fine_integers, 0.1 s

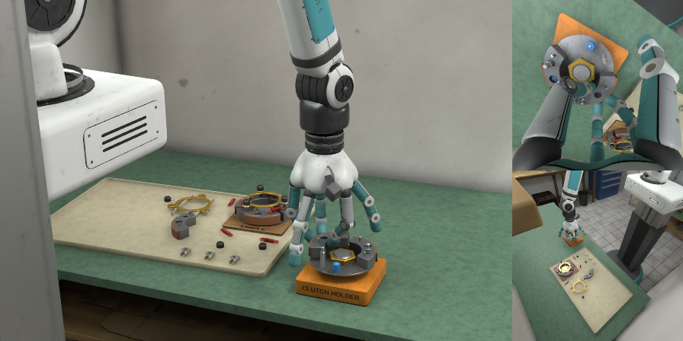R 541 -112 68, 0 0 -100, 32 95 0, 21, tips 0 -19 146, 89 -29 145, 11 14 145, -11 14 146, -89 -29 145. Base. Camera -559 -677 667, 79 49 -37, 52 -85 -2
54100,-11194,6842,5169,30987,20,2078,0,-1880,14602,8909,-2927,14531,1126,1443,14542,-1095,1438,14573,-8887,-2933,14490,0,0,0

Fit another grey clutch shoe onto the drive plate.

54057,-11157,6563,5178,30988,14,606,0,-43,13477,8963,-2902,14504,782,73,13842,-789,-160,13773,-8893,-2939,14482,4,-2,0
